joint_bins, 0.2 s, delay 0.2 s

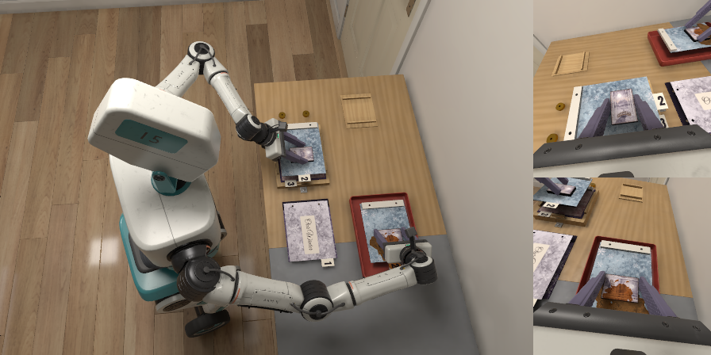R joints 64 29 -30 41 -101 89 -75, 650 -260 859, 18 62 -76, 96 -29 -1, 79. L joints 76 46 -90 129 -145 73 73, 498 101 880, 66 -21 -72, -30 -95 0, 55. Torso joints 309. Base. Camera 108 -504 2193, 17 39 -91, 93 -37 1

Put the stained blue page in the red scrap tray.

127 126 127 121 128 124 122 137 125 128 126 127 123 127 129 89 128 128 128 128
